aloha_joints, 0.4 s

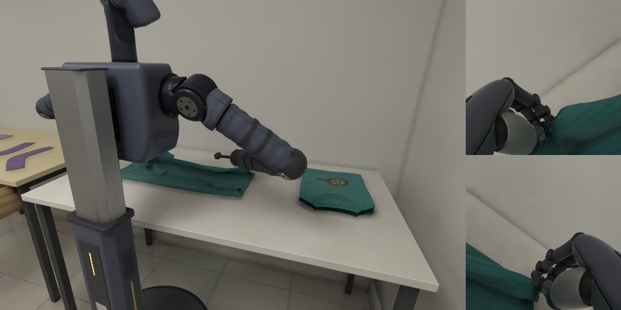R joints 22 55 -61 115 -27 -47 87, 524 -213 63, 51 5 -86, 85 9 52, 0, tips 16 49 121, 24 57 126, 3 53 125, -12 48 122, -28 50 110. L joints 31 73 -75 134 -20 -66 98, 451 280 113, 45 5 -89, -89 -9 -45, 0, tips 16 -47 121, 23 -58 126, 4 -54 125, -13 -49 122, -27 -51 109. Torso joints 742. Base. Camera -563 -610 539, 86 37 -34, 40 -92 1
[0.546, 1.270, -1.314, 2.334, -0.354, -1.156, 1.717, 0.00, 0.016, -0.047, 0.121, 0.023, -0.058, 0.126, 0.004, -0.054, 0.125, -0.013, -0.049, 0.122, -0.027, -0.051, 0.109, 0.379, 0.963, -1.067, 2.008, -0.463, -0.829, 1.519, 0.00, 0.016, 0.049, 0.121, 0.024, 0.057, 0.126, 0.003, 0.053, 0.125, -0.012, 0.048, 0.122, -0.028, 0.050, 0.110, 0.742, 0.000, 0.000, 0.000]

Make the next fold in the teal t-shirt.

[0.484, 1.266, -1.339, 2.328, -0.483, -1.175, 1.783, 0.00, 0.020, -0.074, 0.106, 0.019, -0.034, 0.115, 0.005, -0.045, 0.120, -0.013, -0.049, 0.122, -0.027, -0.051, 0.109, 0.320, 0.962, -1.049, 2.007, -0.574, -0.819, 1.587, 0.00, 0.020, 0.074, 0.106, 0.019, 0.035, 0.116, 0.004, 0.043, 0.120, -0.012, 0.048, 0.122, -0.028, 0.050, 0.110, 0.742, 0.000, 0.000, 0.000]
